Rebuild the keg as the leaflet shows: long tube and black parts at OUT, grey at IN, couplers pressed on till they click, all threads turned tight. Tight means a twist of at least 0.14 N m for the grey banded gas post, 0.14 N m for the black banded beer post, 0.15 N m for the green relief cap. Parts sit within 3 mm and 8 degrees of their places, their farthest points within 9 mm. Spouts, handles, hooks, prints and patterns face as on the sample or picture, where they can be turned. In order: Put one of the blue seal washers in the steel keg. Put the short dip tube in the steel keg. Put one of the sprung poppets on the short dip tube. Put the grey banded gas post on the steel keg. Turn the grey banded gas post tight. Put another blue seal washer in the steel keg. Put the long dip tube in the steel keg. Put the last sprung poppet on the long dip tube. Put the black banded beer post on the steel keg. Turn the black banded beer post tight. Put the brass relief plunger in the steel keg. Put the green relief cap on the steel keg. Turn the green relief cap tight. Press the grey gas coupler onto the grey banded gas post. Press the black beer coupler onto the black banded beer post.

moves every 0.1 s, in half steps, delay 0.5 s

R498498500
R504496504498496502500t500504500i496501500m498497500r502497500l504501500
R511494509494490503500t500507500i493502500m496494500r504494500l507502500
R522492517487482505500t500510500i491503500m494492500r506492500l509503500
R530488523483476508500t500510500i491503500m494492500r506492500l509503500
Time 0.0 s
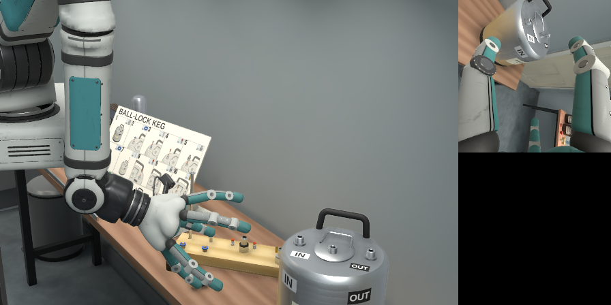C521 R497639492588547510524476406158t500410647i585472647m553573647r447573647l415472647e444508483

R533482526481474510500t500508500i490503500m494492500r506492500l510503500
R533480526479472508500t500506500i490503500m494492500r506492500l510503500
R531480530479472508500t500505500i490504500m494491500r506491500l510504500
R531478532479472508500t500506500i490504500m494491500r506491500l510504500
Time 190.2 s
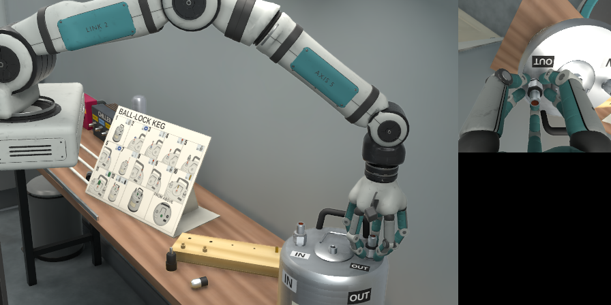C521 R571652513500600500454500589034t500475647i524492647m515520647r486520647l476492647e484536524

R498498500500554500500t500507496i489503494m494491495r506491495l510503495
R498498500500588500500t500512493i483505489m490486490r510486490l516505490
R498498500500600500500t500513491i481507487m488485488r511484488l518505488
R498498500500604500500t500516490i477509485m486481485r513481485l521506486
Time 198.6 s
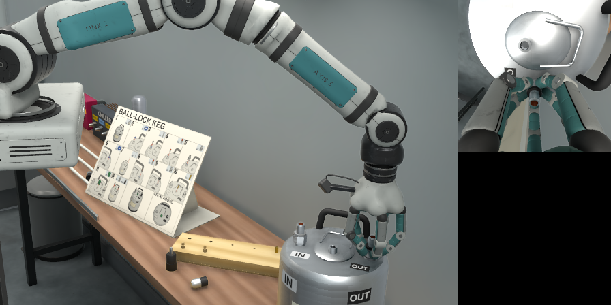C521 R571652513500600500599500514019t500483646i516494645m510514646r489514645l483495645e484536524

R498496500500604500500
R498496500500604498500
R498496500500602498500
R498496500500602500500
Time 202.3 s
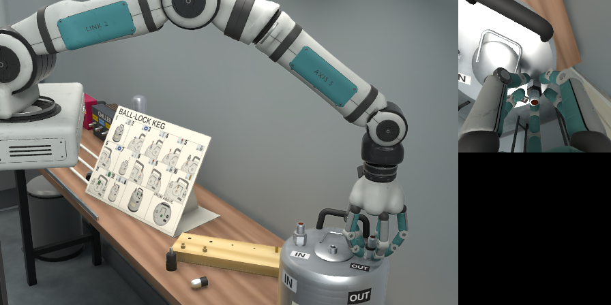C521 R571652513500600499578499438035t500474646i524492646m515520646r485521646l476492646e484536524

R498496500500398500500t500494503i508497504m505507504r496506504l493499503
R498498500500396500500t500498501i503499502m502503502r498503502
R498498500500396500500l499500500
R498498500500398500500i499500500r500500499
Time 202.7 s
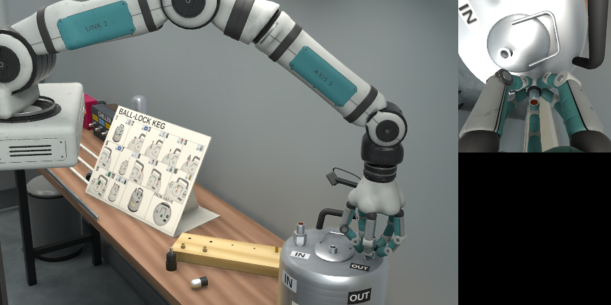C521 R571652513501600500599499513022t500480644i518494643m511515644r489515643l482493644e484536524

R498498500500398500500
R496498498498396500500
R496498498498396500500m500500499
R498496500500398500500
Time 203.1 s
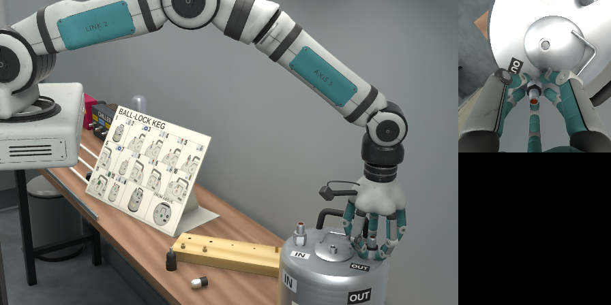C521 R571652513500600500561499580035t500475647i525492647m515521647r485521647l476492647e484536524

R498498502500398500500
R498498500500396500500
R498498500500396500500
R498498500500402500500t500502500i498501500l501500500
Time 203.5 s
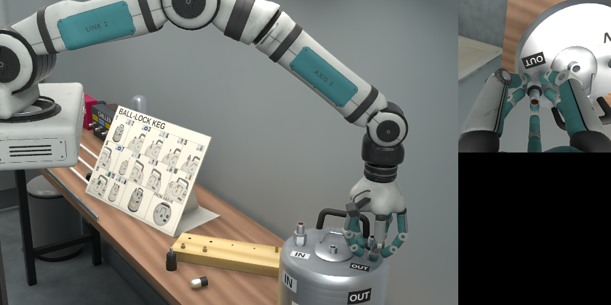C521 R571652513500600500486500599035t500475647i524492647m515520647r485521646l476492647e484536524

R498498500500436500500t500505500i494502500m498497501r502497501l505501500
R498498500500476500500t500505500
Rt500505500i494502499m497496500r503496500l505502500
Rt500505500m496495500r504495500l505502500
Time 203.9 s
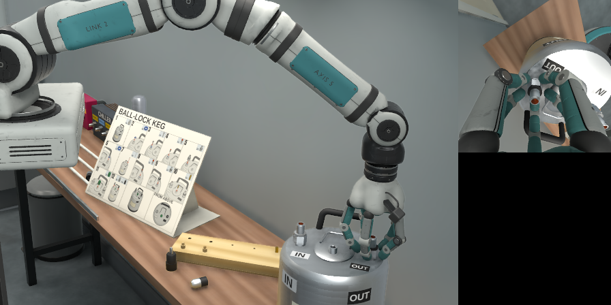C521 R571652513500600500419500559035t500475647i524492647m515520646r485521646l476492647e484536524

Rt500502499i495502498m498497498r502497498l503501498
R498498500500504500500t500508495i487504492m493490493r507490493l511504493
R498498500500538500500t500513492i479507487m489485488r511485488l518506488
R498496500500578500500t500513492i479507487m489485489r511485489
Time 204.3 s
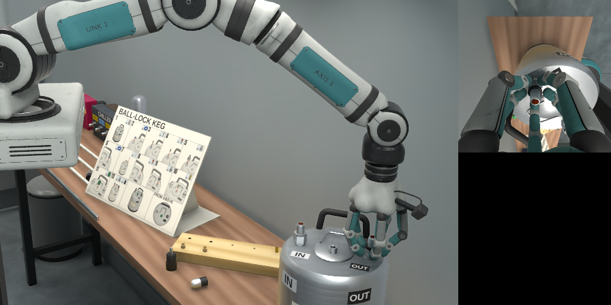C521 R571652513500600500406500533027t500480647i519494647m513518647r487518647l480493647e484536524

R498496500500596498500t500514491i477508485m488483487r512482487l520506487
R498496502500600498500t500517490i474509483m486480485r514480485l523507485
R498496502500600500500t500518488i472510479m484478482r515477482l525508482
R498496502500600500500t500520487i471511478m484477481r516477481l526509481
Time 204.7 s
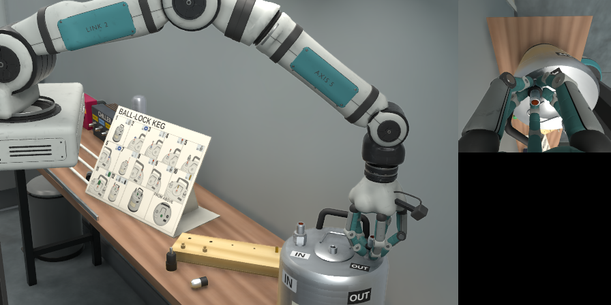C521 R571652513500600500415500552020t500483646i517494646m511515645r490515645l483495645e484537524

R498496502500600500500
R498496502500600498500
R498496502500600498500
R498498502500600500500
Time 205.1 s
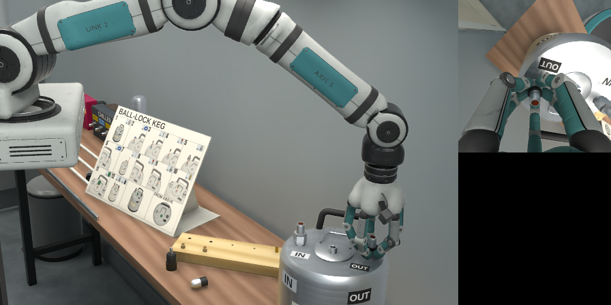C521 R571652513500600500465500594019t500483645i516493646m510515645r490515645l484494645e484537524

R498498502500600500500
R498498502500600500500
R500498502500600500500
R500498502500600498500
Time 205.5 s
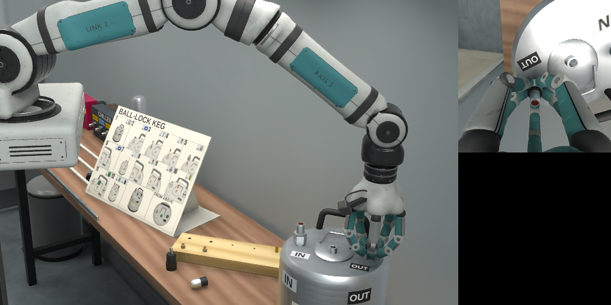C521 R571652513500600500541500591019t500483645i516494646m510514645r490515645l484494645e484536524

R500498502500600498500
R500500500500598500500i472512478m485477481r515476481
R500500500500580500500
R500500500500556498500
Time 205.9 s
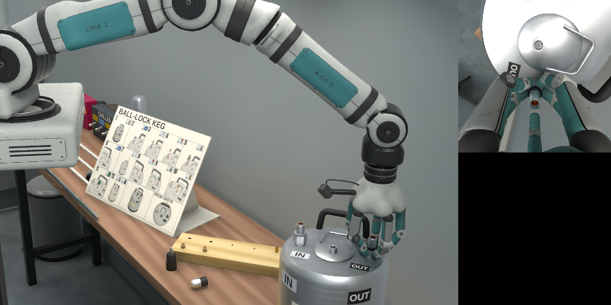C521 R571652513500600500593500537019t500483645i516494646m510514645r490515645l484494645e484537524

R498500500500536498500
R498500500500524500500
R500500500500512500500
hold
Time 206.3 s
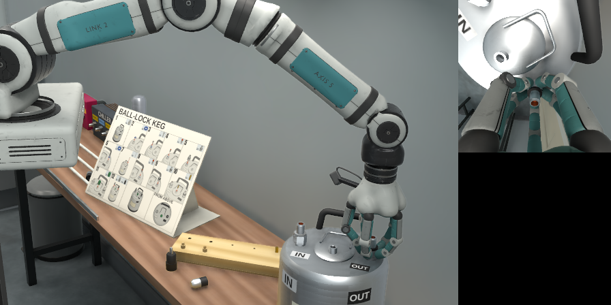C521 R571652513500600500595500468019t500483645i516494645m510514645r489514645l484494645e484537524

hold
R500500500500536500500
R500500500500564500500
R498500500500546500500
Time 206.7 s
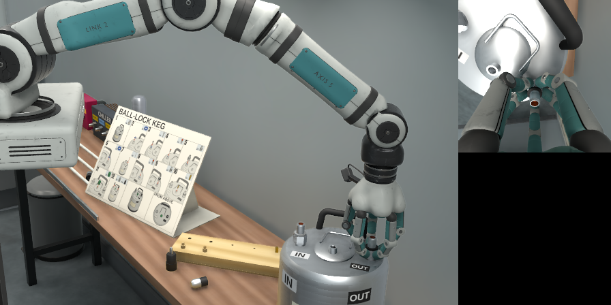C521 R571652513500600500586500450019t500483645i516494645m510514645r490515645l484495645e484537524

Ri472513479m486477482
hold
hold
R498500500500534498500
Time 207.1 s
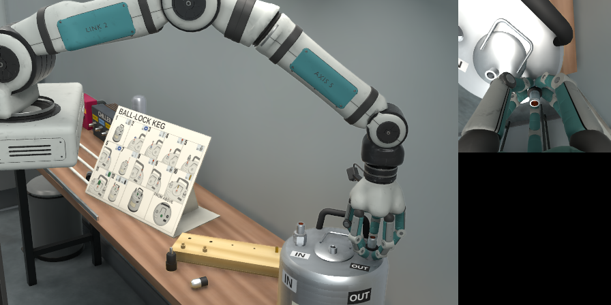C521 R571652513500600500572500430019t500483645i516494645m510514645r489514645l484494645e484537524

R498500500500564498500
R500500500500546500500
R500500500500516500500i472514478m482479482r512474481l526504482
hold
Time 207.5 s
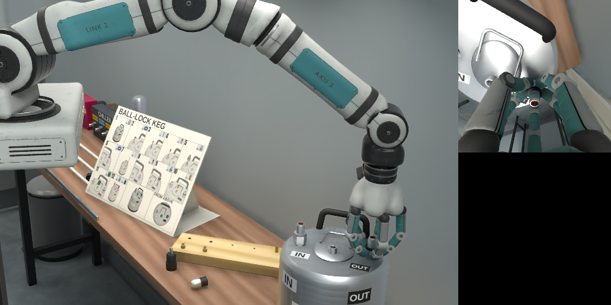C521 R571652513500600500566500425019t500483645i516494645m510515645r489514645l484494645e484537524

Ri472516478m480481482r511473481l527501482
R498498500
hold
Ri473517478m479481482l528500483
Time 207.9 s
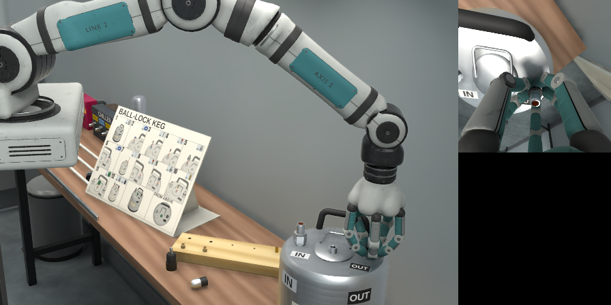C521 R571652513500600500541500409019t500483645i516493646m513512645r492516645l484498644e484537524

hold
R498498500500500500500m478482482r510473481l528499482
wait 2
Ri473518477r510472480l528498481
Rt500519488i473516478m479481482r511474481l527499482
Rt500509495i486508492m489491493r506487493l514500493
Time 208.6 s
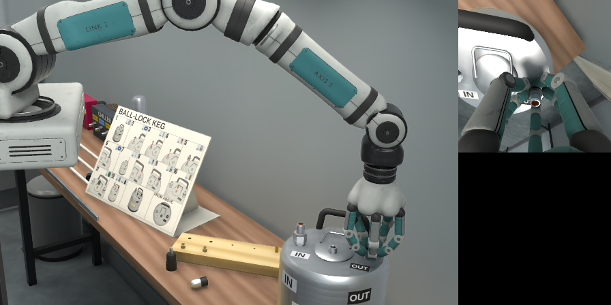C521 R571652513500600500541500409019t500483645i516493646m513512645r491516645l484497645e484537524

R500498500t500499500i499500500m499500500r500500501l500501500
Ri501500500m500501500r499500500l499500500
R500500500r499500500
Rt500500499i501501499m500501499r499500499l500499499
Rt500499499r499500499l500499499
Rt500496500i506500500m503504500r497503499l496497500
Rt500494501i506500501m502506501r495504501l495495501
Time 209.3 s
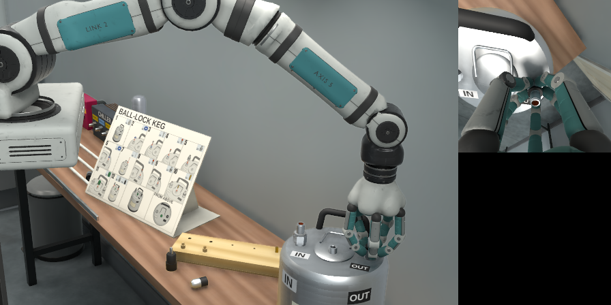C521 R571652513500600500542500409022t500481646i517492646m514513646r491517646l482497646e484537524

Rm501505501r495504501l494494501
Ri503500500r497501501l497497501
Ri502500500m499502501
hold
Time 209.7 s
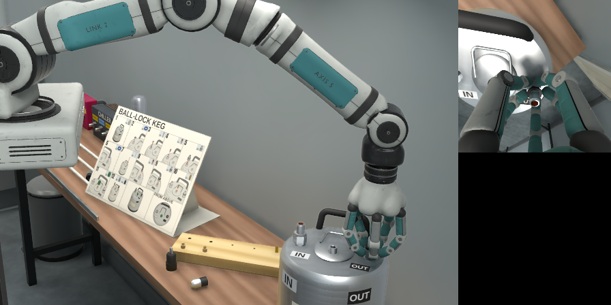C521 R571652513500600500541500409026t500479645i519492646m515515645r490518645l480497645e484537524

hold
R498484500500496500500
R498464500500490500500
R494444503500486500500t500503500i497501500m498497500r502498500l503501500
R489428509500482498500t500504500i496502500m497496500r502497500l504502500
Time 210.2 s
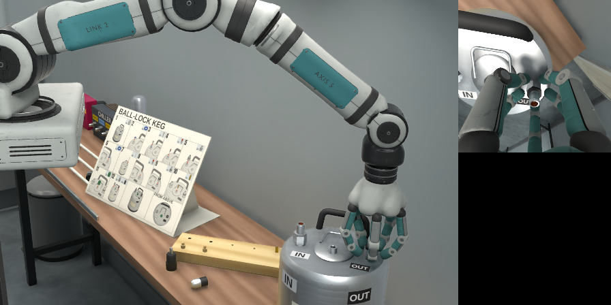C521 R571652513500600500541500409035t500474646i524492646m515521646r485521646l475492646e484537524

R479436524499480490500t500504500i496502500m497496500r502497500l504502500
R465456542496482479500t500504500i496502500m497496500r502496500l505502500
R454472553495482473500t500504500i496501500m498497500r502496500l505501500
R449480557497482470500t500499500i499500500m499499499r500499500l501500500
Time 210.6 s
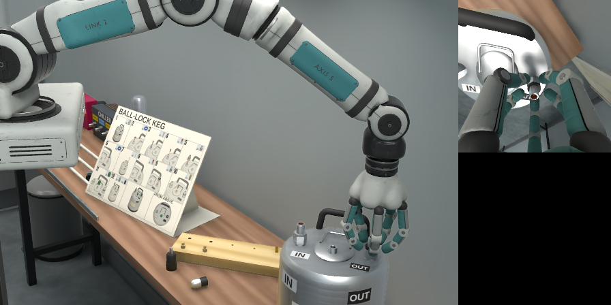C521 R571646513500600500547500412034t500475646i524492646m515520647r485521646l475492646e482532524

R451484559497482470500t500505498i491503496m494492495r505493496l509503496
R449486557497482470500t500501500i499500500m500499500r501499500l501500500
R451490559497482470500t500503499i495501498m498497498r503497498l505502498
R453496561497480470500t500509495i487504493m493490493r508490493l513504493
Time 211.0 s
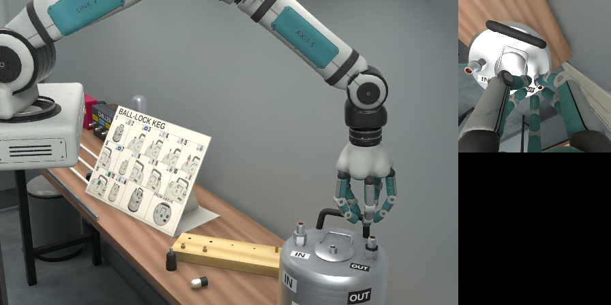C521 R564635522514599498559490420024t500480646i519494647m511516647r488517646l481494647e472514529

R460500554497484473500t500515491i479507486m487482486r513482486l521507486
R471504541500488480500t500511494i485505490m490487491r510487491l515505490
R478506536502490486500t500493504i508498505m505507505r495507505l492498505
R481508530499490488500t500493504i510498505r495507505l490497505
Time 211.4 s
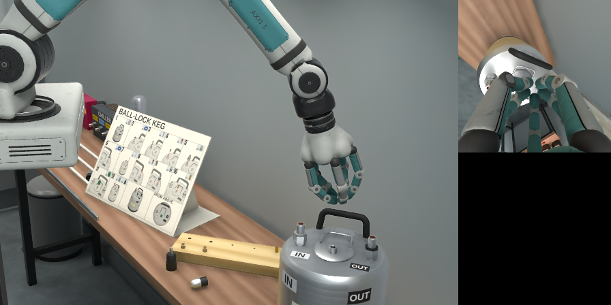C521 R553632537540592500565471430015t500483645i514495645m509512644r491513644l486495645e460500535

R478512538498490486500m505507504l491498504
R469524557498484482500
R465540575498478484500
R471554581497476490500i500500501
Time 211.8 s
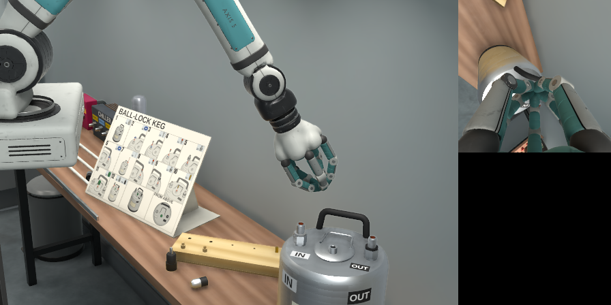C521 R548633545552585504567462436007t500487643i509496643m506508643r493509643l491497642e456497538

R477562578496476498500t500501500
R484568573493476509500i499500500
R488568567490476517500
R489564559487478523500
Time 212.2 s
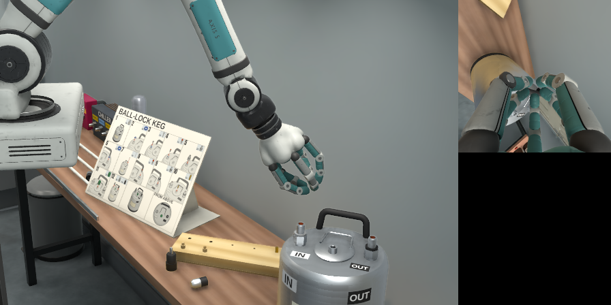C521 R542638558561579509569453445020t500481646i517494646m510514646r489515646l483495646e458499544

R490556551487480527500
R493546544489484525500
R494538540492486521500
R493540542489484523500
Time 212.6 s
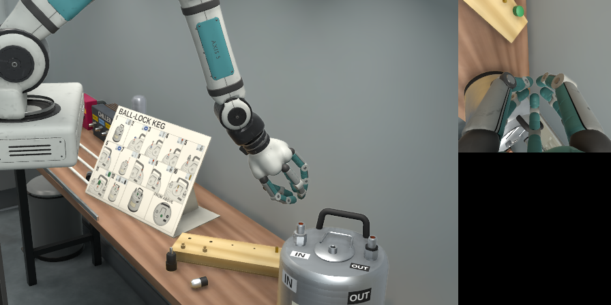C521 R539656577552584515582455464020t500482646i517494647m511515646r489515646l483495646e466509554

R493546545487484525500
R494550550487482527500
R492550551487482527500
R493548545487482525500
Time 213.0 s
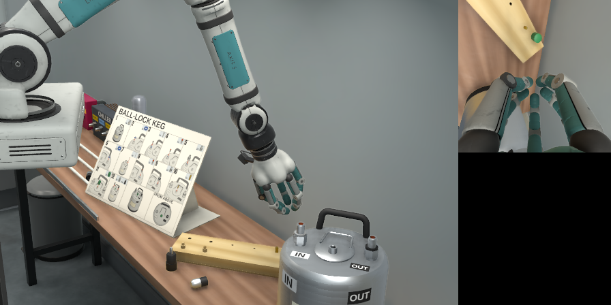C521 R537666586536592513592467477020t500482646i517494647m511515646r489515646l483495646e470517560

R494542540489484523500
R494532532492488517500
R496520520495492511500
R497510510497496506500
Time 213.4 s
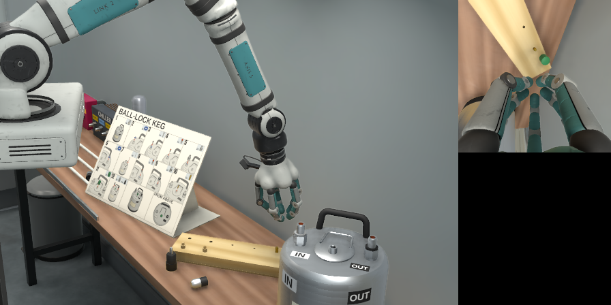C521 R535677597516599507599485492020t500482646i517494647m511515646r489515646l483495646e474530569

hold
R500498500500500500500
hold
R498498498
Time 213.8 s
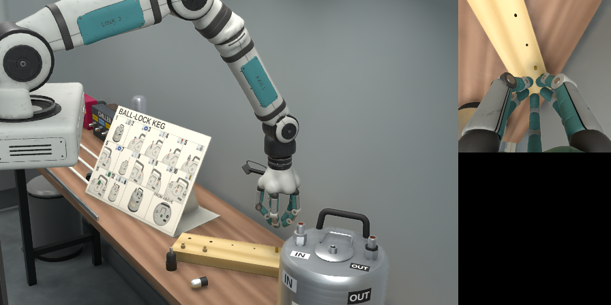C521 R534685604501600500600499503020t500482646i517494647m511515646r489515646l483495646e477542574

hold
hold
R498498496
hold
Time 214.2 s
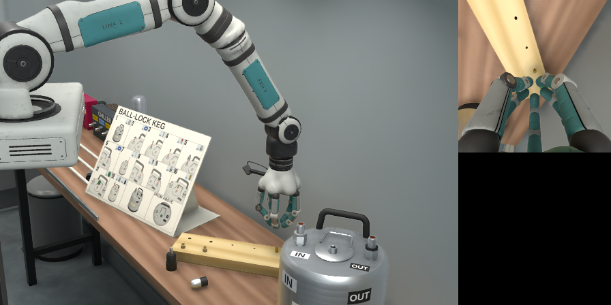C521 R534686605500600500600500503020t500482646i517494647m511515646r489515646l483495646e477544575

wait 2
R498516498500502500500
R498536498500504500500
R498550498500504500500
R500554500502504500500
R500552500
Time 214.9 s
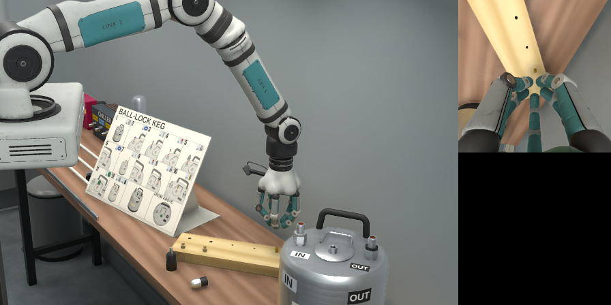C521 R534686604500600500600500503020t500482646i517494647m511515646r489515646l483495646e477544574

R498544498
R498530498500500498500
R498518498
R498508498
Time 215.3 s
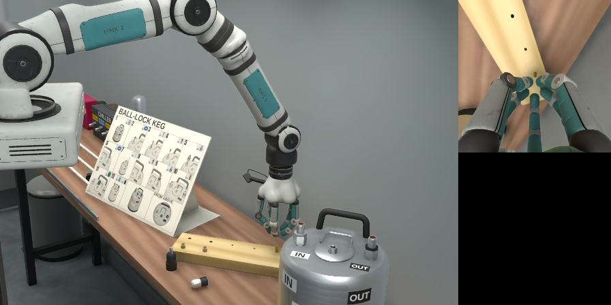C521 R534695604500600500600500500020t500482646i517494647m511515646r489515646l483495646e479553575

hold
hold
Rt500501500i498501500m499499500r501499500l501500500
Rt500505500i495502500m497496500r503496500l504501500
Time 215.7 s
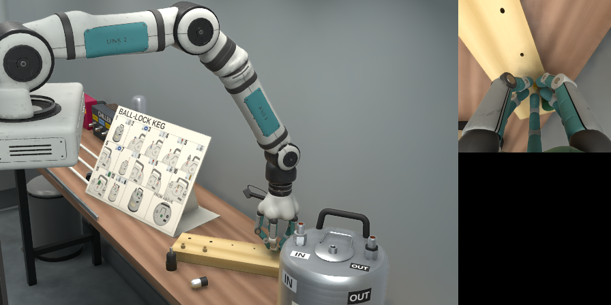C521 R534704604500600500600500500020t500482646i517494647m511515646r489515646l483495646e479560576

Ri495502500
Rt500505500i494502500m497496500r503496500l505501500
Rt500504500m497496500r503496500l505501500
Rt500501499i497501498m499498499r501498499l502501499
Rt500505497i492503495m496494496r504494496l507502496
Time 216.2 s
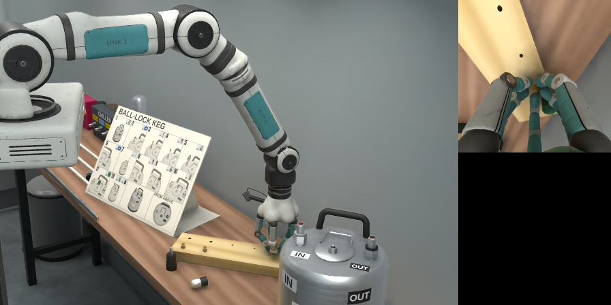C521 R534704604500600500600500500019t500483646i516495647m510514647r490514646l483495646e479560576

Rt500501500i498500499m499499500r501499500l501500500
Rt500503499i495502498m497496498r503496498l505502498
Rl504501498
hold
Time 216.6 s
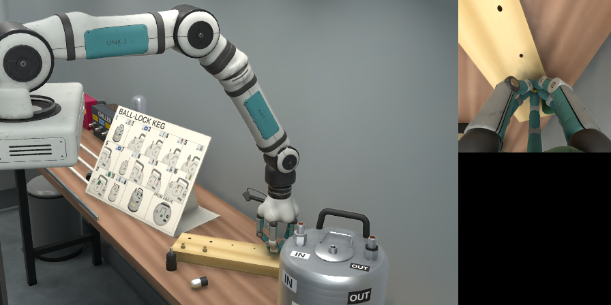C521 R534704604500600500600500500008t500488647i511497648m507510647r493510647l488496647e479560576

hold
R498480498
R498462498500498500500
R500446496500490500500
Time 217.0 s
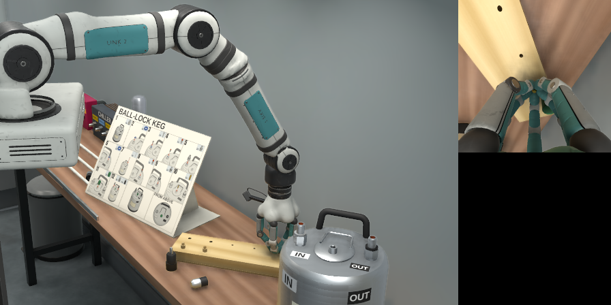C521 R534704604500600500600500500005t500490646i509497647m506509646r493509647l489496646e479560576

R501440492500480500500
R505434476500472500500
R506430460500466502500
R510432449500464502500
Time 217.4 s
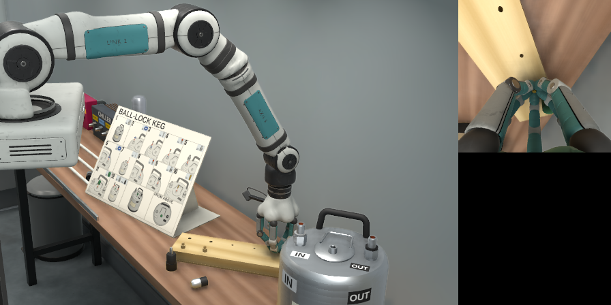C521 R534701604500600500600500500005t500490646i509497647m506508646r493509646l490496646e479556575

R512436445500464500500i494502496m497496497r504496497l504502498
R512436443500464500500t500503498
R512436445500464500500m497495497
R512438445500464500500l505502497
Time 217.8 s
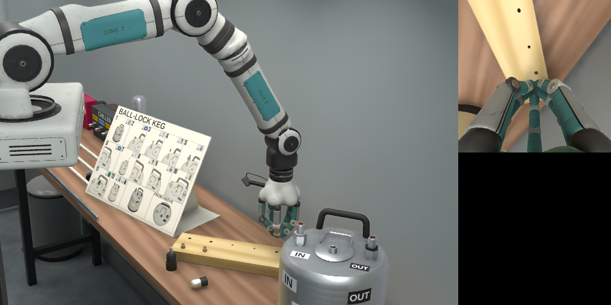C521 R535689601500600500599500517005t500490646i509497647m506508646r493509646l490496646e478543572

R512438443498464500500i494502497m497496497r504495496
R512436443498464500500
R512436443500464500500
R512438443500464502500
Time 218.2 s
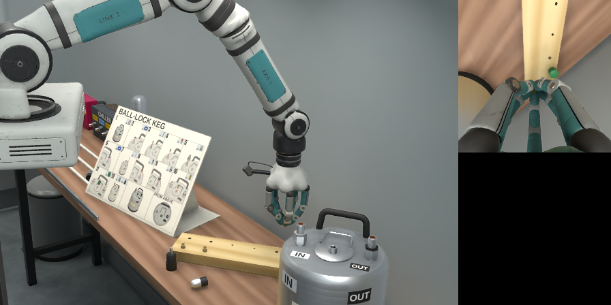C521 R538674589500600501590500544005t500490646i509497646m506508646r494509646l489497646e477531564

R512438443500464502500
R513440441500464500500
R513442439500464500500
R515444437498464500500
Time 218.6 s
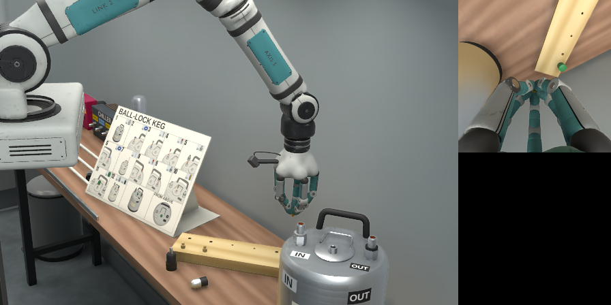C521 R541660577501600500574499567004t500490646i509497646m506508646r494509646l490497646e474521556

R516448433498464500500
R516454431500464500500m497497498r503496498l504501498
R516458427500464500500m497496498
R516462425500464500500
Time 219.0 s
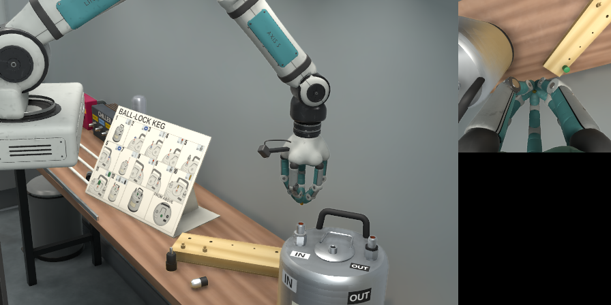C521 R544647564500600501553499585004t500490646i509497646m506508646r494509646l490497646e471513548

R516466425500464500500r504495497
R517470423500464500500i494503496
R517474423500464500500
R516480431498468500500
